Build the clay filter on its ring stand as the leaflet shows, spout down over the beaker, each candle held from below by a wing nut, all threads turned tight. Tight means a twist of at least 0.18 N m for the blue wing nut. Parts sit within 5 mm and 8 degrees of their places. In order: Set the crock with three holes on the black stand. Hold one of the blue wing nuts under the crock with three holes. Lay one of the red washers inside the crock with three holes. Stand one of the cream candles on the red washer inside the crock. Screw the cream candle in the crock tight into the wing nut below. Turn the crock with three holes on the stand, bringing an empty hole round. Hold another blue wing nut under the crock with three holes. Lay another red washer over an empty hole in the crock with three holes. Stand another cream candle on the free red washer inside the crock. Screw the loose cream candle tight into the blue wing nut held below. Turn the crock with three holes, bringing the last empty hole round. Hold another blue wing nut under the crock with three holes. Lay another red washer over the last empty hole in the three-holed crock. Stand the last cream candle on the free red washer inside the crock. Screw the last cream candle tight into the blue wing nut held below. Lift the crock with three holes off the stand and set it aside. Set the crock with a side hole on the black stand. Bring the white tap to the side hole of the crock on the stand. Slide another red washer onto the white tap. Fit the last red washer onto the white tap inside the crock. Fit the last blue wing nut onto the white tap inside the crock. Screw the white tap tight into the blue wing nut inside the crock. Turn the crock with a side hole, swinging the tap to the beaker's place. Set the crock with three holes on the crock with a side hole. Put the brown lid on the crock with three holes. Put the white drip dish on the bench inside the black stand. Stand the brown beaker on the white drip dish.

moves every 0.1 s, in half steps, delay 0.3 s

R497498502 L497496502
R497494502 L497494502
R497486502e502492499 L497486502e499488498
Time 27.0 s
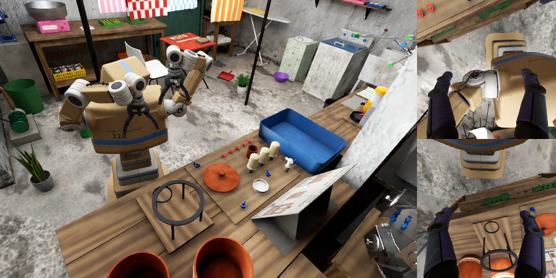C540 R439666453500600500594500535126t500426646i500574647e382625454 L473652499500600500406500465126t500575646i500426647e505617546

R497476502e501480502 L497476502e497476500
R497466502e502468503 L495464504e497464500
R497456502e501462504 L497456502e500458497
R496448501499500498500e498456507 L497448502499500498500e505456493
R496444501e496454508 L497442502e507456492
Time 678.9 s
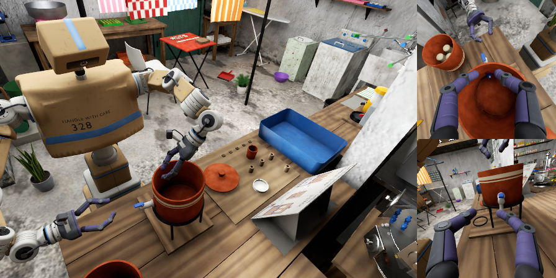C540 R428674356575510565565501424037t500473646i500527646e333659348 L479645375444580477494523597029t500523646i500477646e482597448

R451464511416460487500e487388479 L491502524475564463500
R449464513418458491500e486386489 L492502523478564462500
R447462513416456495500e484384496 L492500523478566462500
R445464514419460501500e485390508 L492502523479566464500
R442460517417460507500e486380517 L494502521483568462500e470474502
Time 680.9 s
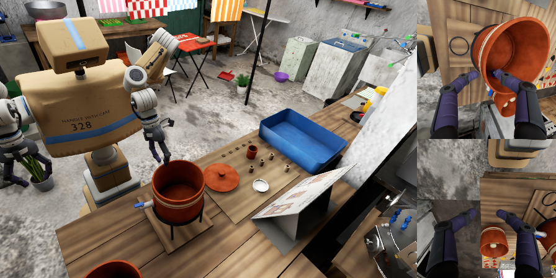C540 R379649362507599491580500561037t500473646i500526646e320576365 L473656393524594477567467434029t500523646i500477646e470573461

L499556504
L499532504
L500510503
hold
hold
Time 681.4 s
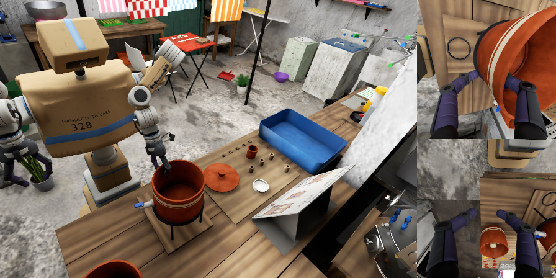C540 R379649362507599491580500561037t500473646i500526646e320576365 L474673393523595477568467434029t500523646i500477646e474580455

hold
hold
L501498501
L503498500
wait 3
Lt500495500i500504500
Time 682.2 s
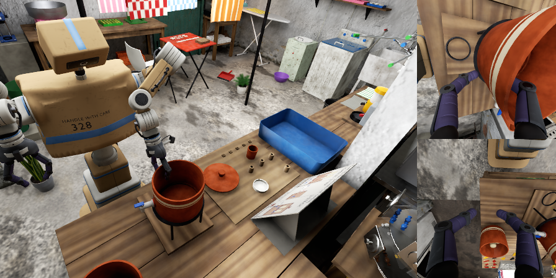C540 R379649362507599492580500561037t500473646i500526646e320576365 L474673393523594477568467434029t500523646i500477646e474581455

hold
Lt500495500
Lt500495500i500504500
Lt500495500i500504500
Lt500495500i500504500
Lt500495500i500504500
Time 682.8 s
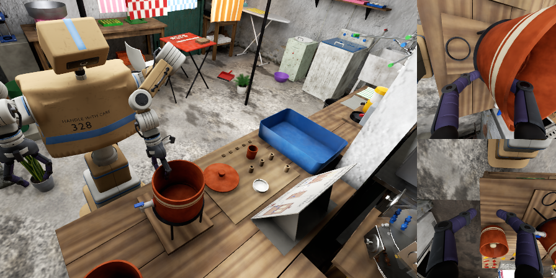C540 R379649362507599492580500561037t500473646i500526646e320576365 L474673393523594477568467434020t500517646i500481646e474581455

Lt500495500i500504500
Lt500495500i500504500
Lt500495500i500504500
Lt500500499i500504501
Lt500497499i500503499
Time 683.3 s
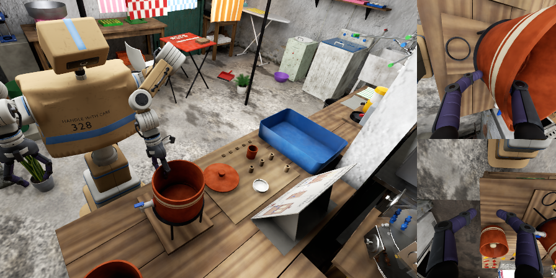C540 R379649362507599492580500561037t500473646i500526646e320576365 L474673393523594477568467434005t500509646i500487646e474581455

Lt500486493i500518491
Lt500476487i500531481
Lt500472483i500536475
hold
Li500536476
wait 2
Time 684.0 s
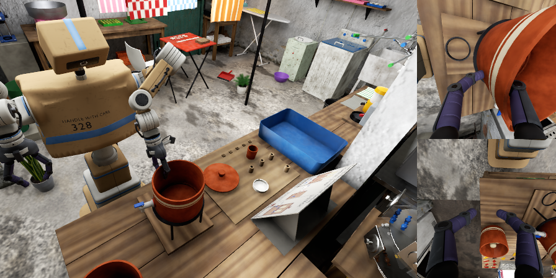C540 R379649362507599492580500561037t500473646i500526646e320576365 L474673393523595477568468434000t500507646i500491645e474581455

L499496504493500493500
L497496506485500483500
L499496504481500479500
L500494503482500481500
L500492503481500479500
L503488500478500479500e469488492
L503480500480500481500e470486497
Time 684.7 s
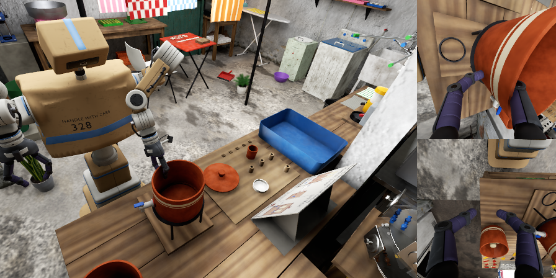C540 R379649362507599492580500561037t500473646i500526646e320576365 L474673393533589469564455438002t500507646i500489645e472579455

L503474500484500482500
L501476501t500477486i500543473
L500480503490500490500
Lt500479487i500547470
hold
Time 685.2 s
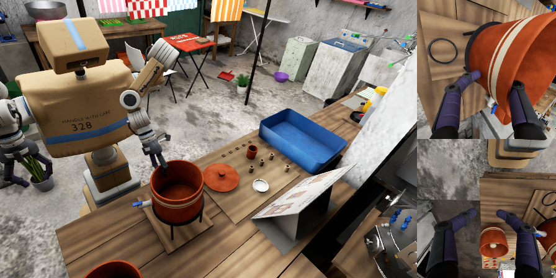C540 R380650362507599492580500561037t500473646i500526646e320576365 L475671392540583462559444442006t500504645i500481648e468577455

hold
L510486510493512496500
L522486518493528499500
L530486526491542497500
L535480530490550496500e601524579
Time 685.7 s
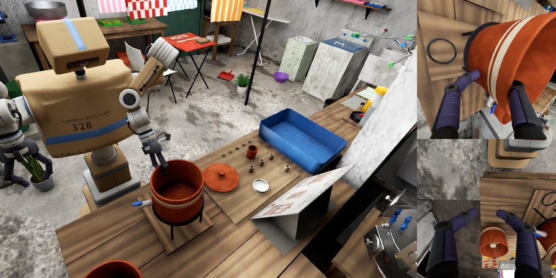C540 R379649362507599492580500561037t500473646i500526646e320576365 L476670393537583459556445439006t500504645i500481648e470577456

L538480527490556496500e619550593
L543484521490558496500t500476484i500546471e613566601
L549488516490564496500e599580602
L551488510490564496500e576580591
L550486506490564499500e550566569
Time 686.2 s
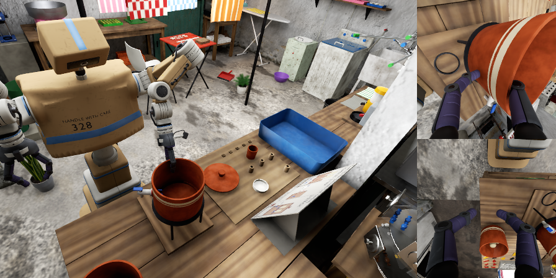C540 R380649362507599492580500561037t500473646i500526646e320576365 L484669398516584448527445421006t500504645i500481648e496585478

R497498503 L548484499490564499500e531548546
L544484495489560500500e520540516
L539486490489556500500
L535486486490550502500
L528486488490542502500
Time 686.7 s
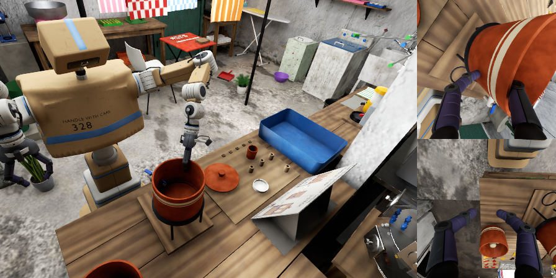C540 R380649362507599491580500561037t500473646i500526646e320576365 L497669398485584447481445418006t500504645i500482648e508599491

L515490492490526502500
L504498498493510502500
L494504500500502497500
L494504500505500494500
L494500500
